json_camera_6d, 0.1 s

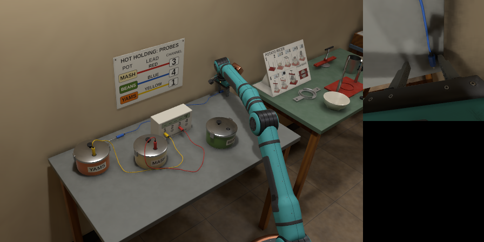R 269 -186 2318, 12 65 75, -63 -54 56, 65. Base. Camera 1234, 4 -80 -59
{"arm": {"position": [0.269, -0.186, 2.318], "rotation": [-0.767, 0.540, -0.347, -0.631, -0.537, 0.560], "gripper": 0.065}, "base": [0.000, 0.000, 0.000]}

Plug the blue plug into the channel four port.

{"arm": {"position": [0.268, -0.186, 2.317], "rotation": [-0.767, 0.540, -0.347, -0.631, -0.537, 0.560], "gripper": 0.025}, "base": [0.000, 0.000, 0.000]}
